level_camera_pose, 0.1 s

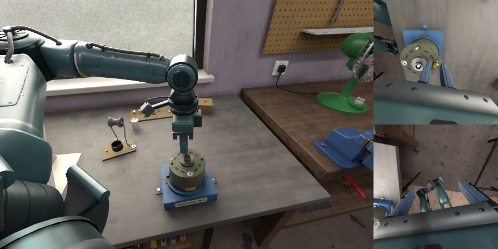R 395 240 37, 0 100 1, 57 0 -82, 110. L -7 335 336, 0 100 0, 2 0 100, 21. Base. Camera 473, 0 61 79, 100 0 0
R599560259500600501557500418110 L498584334500600500502500600021 B500500500

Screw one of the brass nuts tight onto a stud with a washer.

L498584334500600500451500587021
